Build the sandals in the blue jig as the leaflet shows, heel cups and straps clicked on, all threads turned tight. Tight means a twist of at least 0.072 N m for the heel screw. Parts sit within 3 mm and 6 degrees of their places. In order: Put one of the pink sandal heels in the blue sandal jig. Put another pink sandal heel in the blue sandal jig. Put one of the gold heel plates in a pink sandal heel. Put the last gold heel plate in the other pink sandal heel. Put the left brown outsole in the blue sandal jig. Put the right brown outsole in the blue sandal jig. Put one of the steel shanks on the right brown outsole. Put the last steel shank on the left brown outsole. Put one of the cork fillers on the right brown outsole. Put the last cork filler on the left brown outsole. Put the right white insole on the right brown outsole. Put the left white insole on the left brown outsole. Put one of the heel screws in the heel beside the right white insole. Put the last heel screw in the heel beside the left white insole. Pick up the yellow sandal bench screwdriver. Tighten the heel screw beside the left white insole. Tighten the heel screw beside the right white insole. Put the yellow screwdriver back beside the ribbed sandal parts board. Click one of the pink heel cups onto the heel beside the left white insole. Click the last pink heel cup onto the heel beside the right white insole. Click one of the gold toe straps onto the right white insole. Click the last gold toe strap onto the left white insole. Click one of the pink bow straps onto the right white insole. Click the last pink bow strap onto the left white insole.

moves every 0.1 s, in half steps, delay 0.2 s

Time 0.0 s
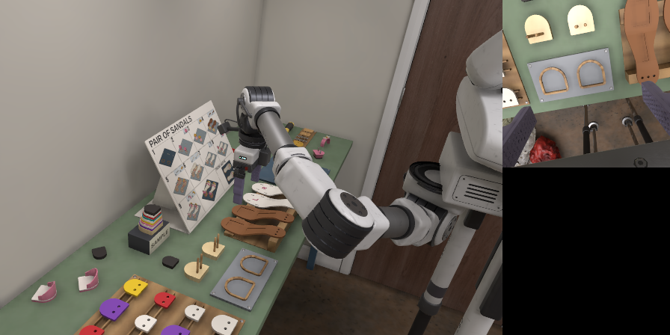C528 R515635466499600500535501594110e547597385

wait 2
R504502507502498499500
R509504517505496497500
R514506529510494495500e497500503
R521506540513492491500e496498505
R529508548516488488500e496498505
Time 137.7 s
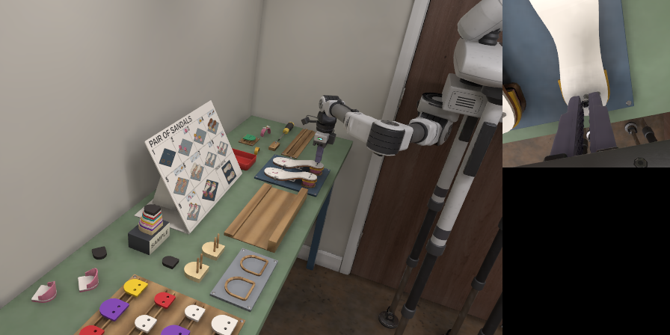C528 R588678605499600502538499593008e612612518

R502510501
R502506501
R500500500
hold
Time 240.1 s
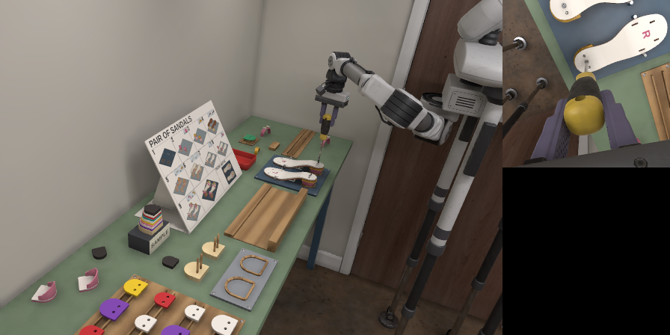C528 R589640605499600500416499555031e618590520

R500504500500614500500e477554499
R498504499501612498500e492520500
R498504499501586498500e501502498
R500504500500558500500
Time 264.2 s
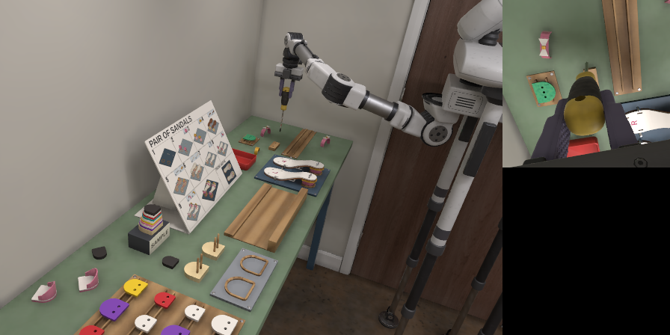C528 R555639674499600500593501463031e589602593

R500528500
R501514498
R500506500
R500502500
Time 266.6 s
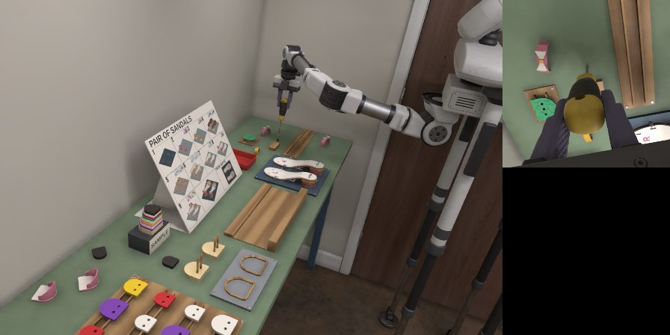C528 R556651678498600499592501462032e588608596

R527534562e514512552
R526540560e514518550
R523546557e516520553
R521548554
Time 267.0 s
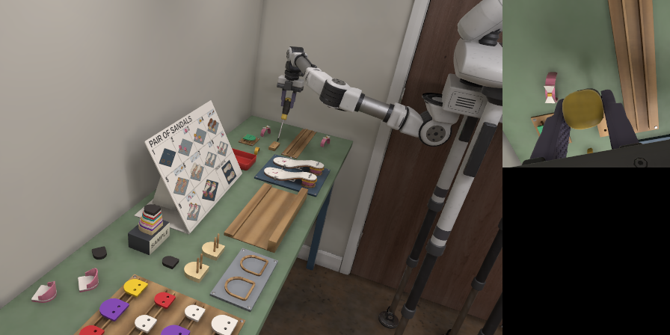C528 R562656692499600500592501462032e591610608

R521552550
R520554546
R517558541
R516562536
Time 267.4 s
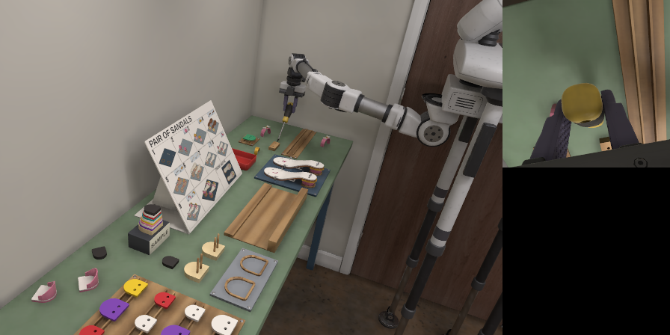C528 R566666703499600499592501462032e595615619

R514566529
R512564524e511526520
R507552517
R505538510
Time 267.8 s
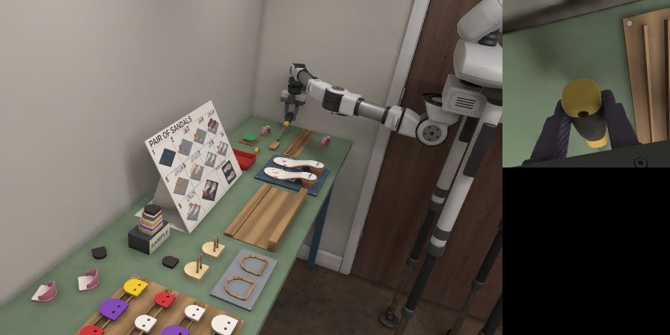C528 R570679711499600500592501462032e598622626

R503532505
R501528504
R501524504
R501520502502502501500
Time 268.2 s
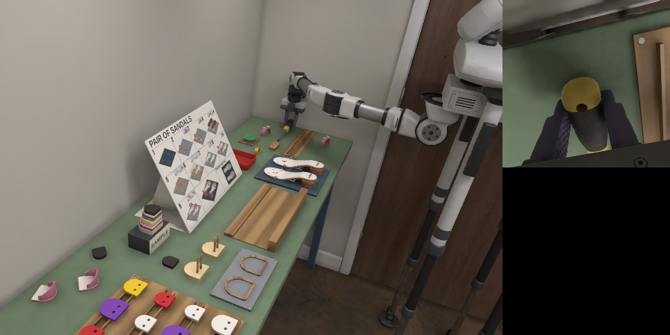C528 R571688714499600500593501462032e600626629

R501512502
hold
hold
R500500500500500500500
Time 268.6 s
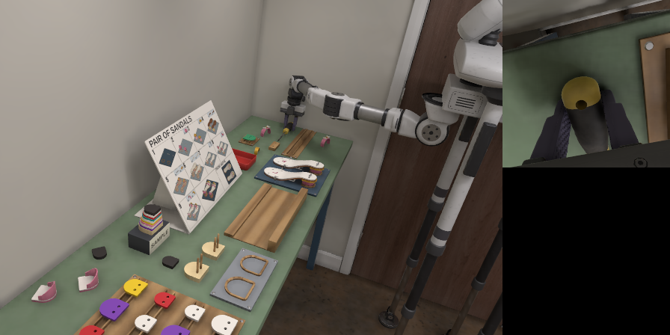C528 R571692714498600500592501462032e600628629

hold
hold
hold
R500500500500500500531
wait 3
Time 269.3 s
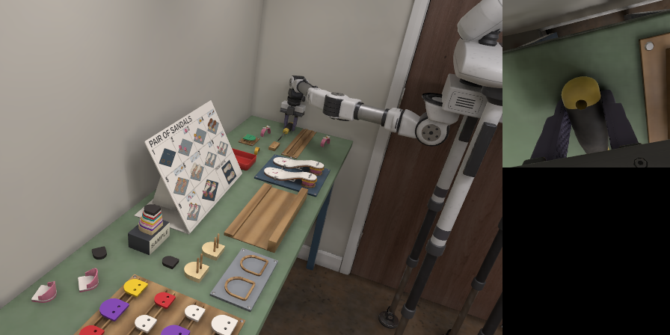C528 R571692714498600500592501462031e600628629

hold
hold
R500496500
R500488500
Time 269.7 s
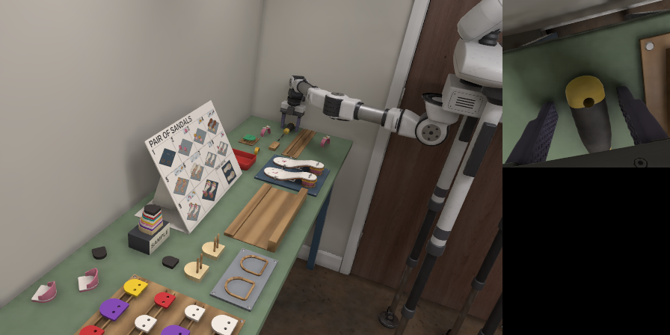C528 R571692714498600500592501462062e600628629

R499472502501500498500
R499450502
R500430500
R503412497
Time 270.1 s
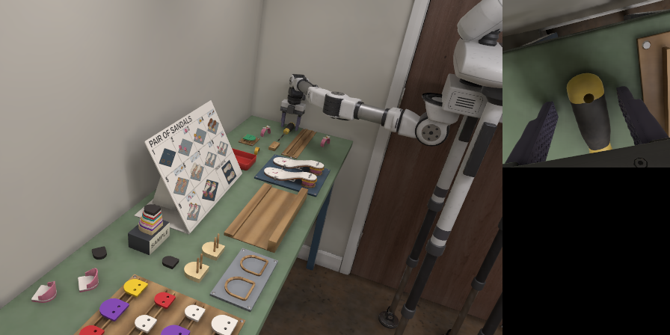C528 R571689714499600500592501462062e600627629

R512410487e491450483
R531426467
R550452446
R562478433
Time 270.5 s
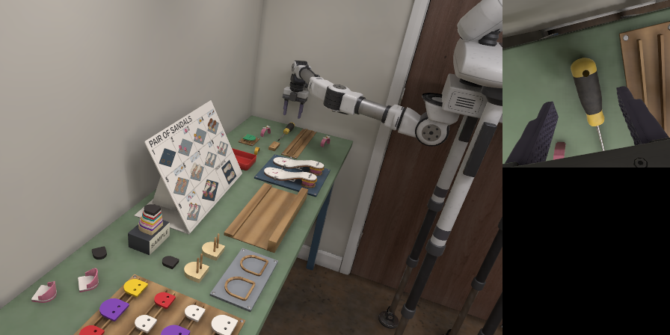C528 R572672713499600500592501461062e599619628

R567494428501500498500e465492414
R572500428
R572502426
R572502426501500498500
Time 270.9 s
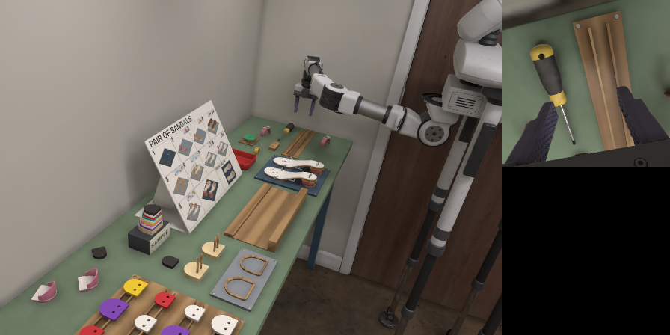C528 R584665700499600500592501461062e591615611

R569500431e486500435
R563500437e491496447
R550502450e494498458
R533502466e497502476
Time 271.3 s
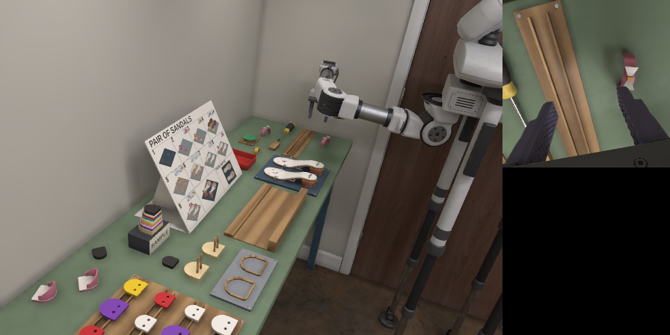C528 R599665685499600501592502461062e587615596

R518500480e498500485
R509500492
hold
hold
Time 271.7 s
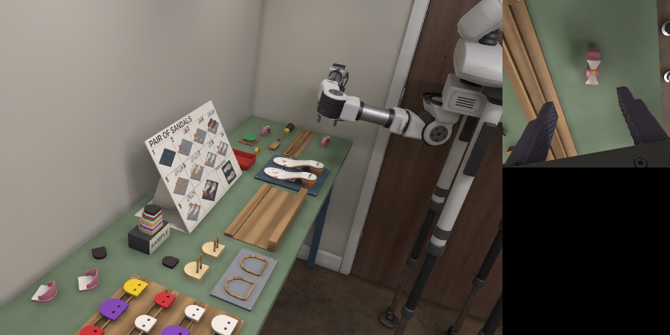C528 R607665677499600501592501461062e587615590

hold
hold
B500502500
B501504500
B502507500
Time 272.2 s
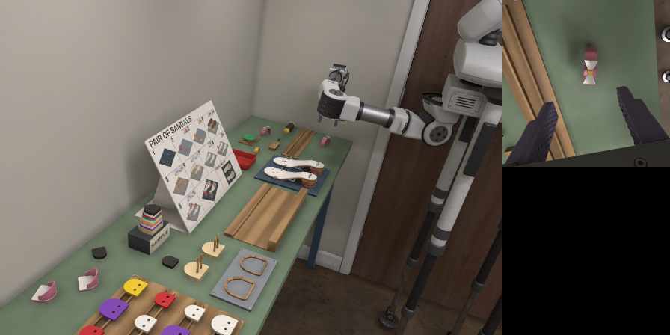C528 R607665677499600501592501461062e587615590

B502510500
B502512500
B503514500
B504517500
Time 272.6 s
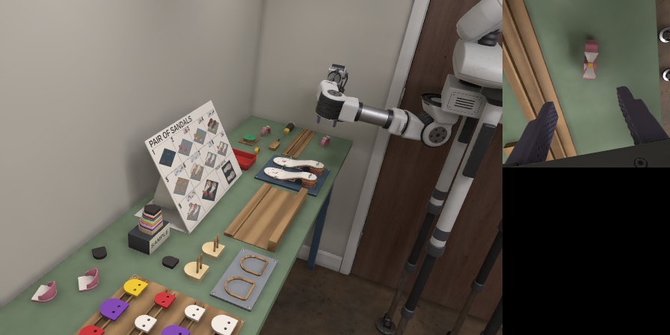C528 R605666674499600501592501461062e585615587

B504520500
B504522500
B505524500
B506526500
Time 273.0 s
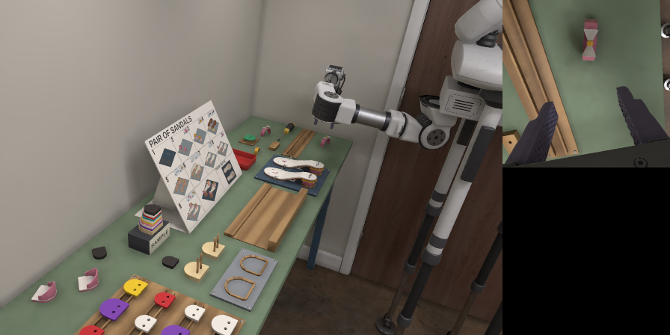C528 R601666668499600501592501461062e581615582

B506528500
B506530499
B507532499
B507534500
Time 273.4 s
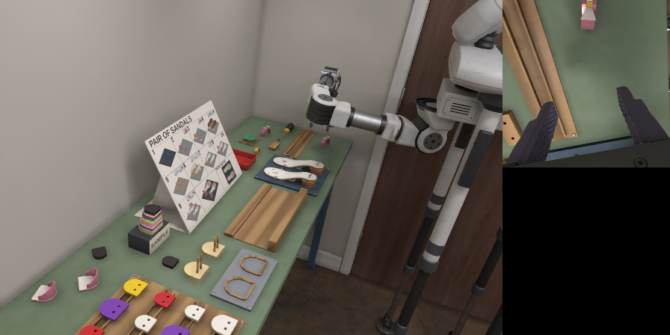C528 R594666658499600501592501461062e575615572

B508535500
B508537500
B508539500
B508540500
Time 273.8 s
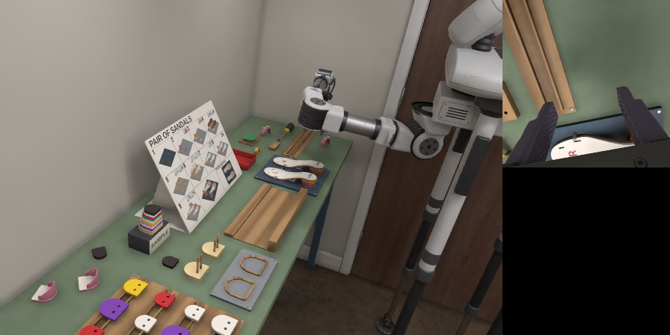C528 R586665646499600501592501461062e566615561

B509541500
B509543500
B509544500
B509545499
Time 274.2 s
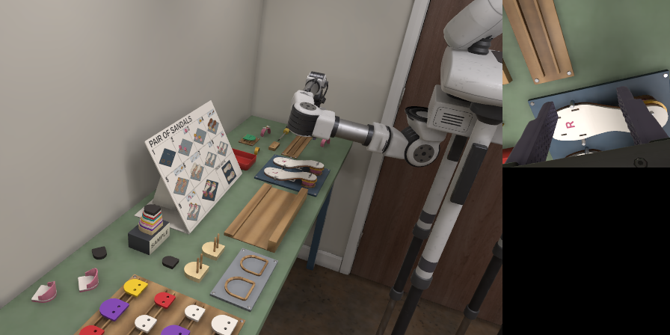C528 R576665632499600501592501461062e557615546

B510545499
B510546500
B510546500
B510547500
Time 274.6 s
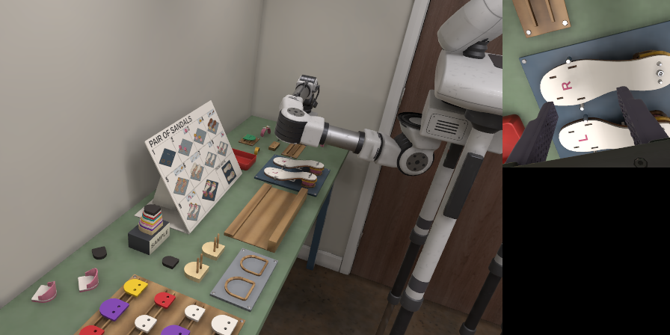C528 R565665616499600501592501461062e546615531

B510547500
B510547500
B510547499
B510547499
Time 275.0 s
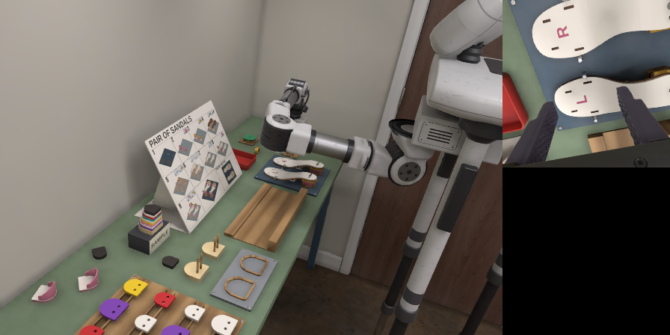C528 R553665599499600501592501461062e534615514

B510547500
B509546500
B509546500
B509545500
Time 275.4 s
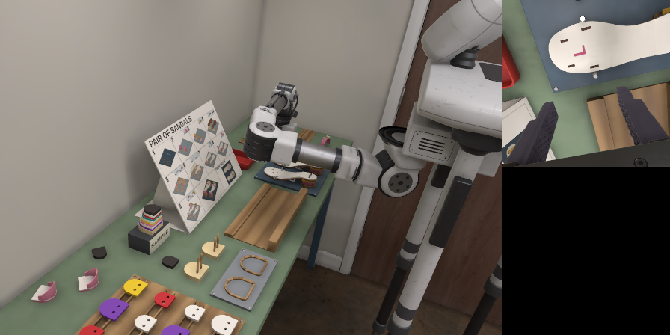C528 R542665582499600501592501461062e522615497

B510544500
B509543500
B509542500
B508540500
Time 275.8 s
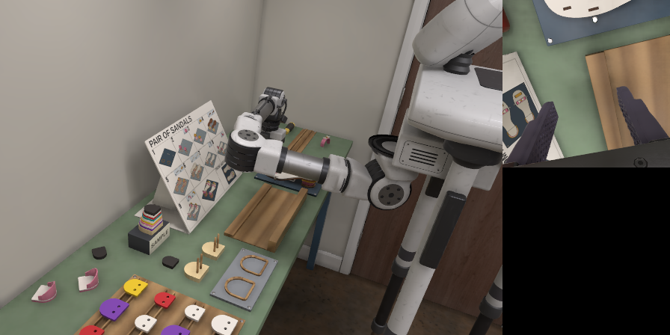C528 R531665566499600501592501461062e511615481

B508539499
B508537499
B508536500
B507534500
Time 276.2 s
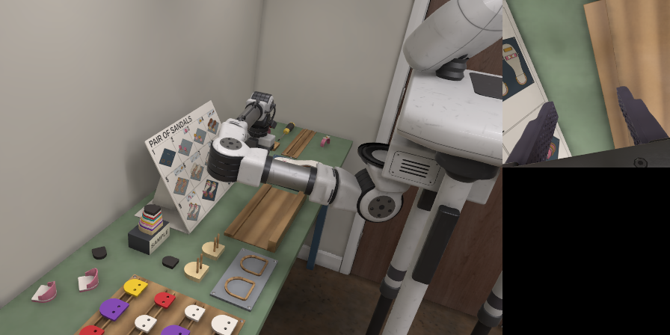C528 R521665552499600501592501461062e501615467

B507532500
B507530500
B506529500
B505527500
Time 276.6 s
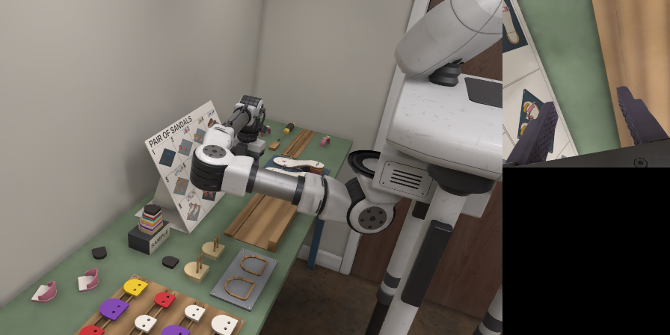C528 R513665540499600501592501461062e492615455

B505524500
B505521500
B504519500
B503517500
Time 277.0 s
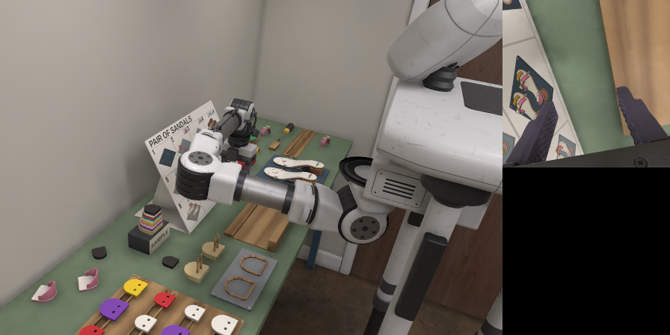C528 R506665531499600501592501461062e486615445

B503515500
B503513500
B502510500
B502507500
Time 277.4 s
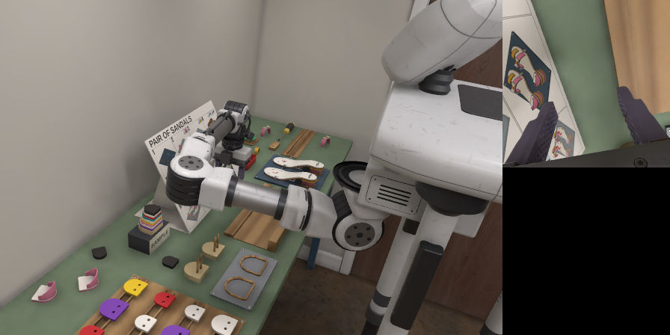C528 R502665525499600501592501461062e481615439

B501505500
hold
hold
hold
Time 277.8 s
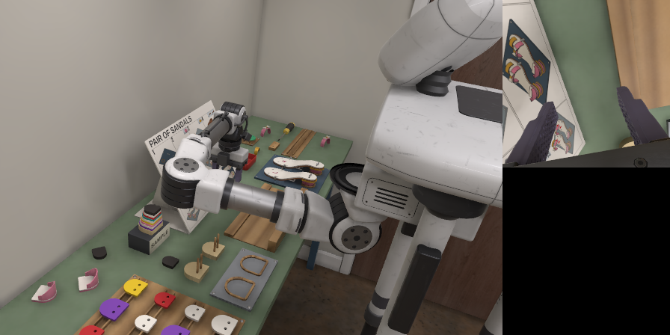C528 R500666523499600501592501461062e479615436

hold
hold
R499494498500496500500
R495488490500488500500
R484492470500478500500
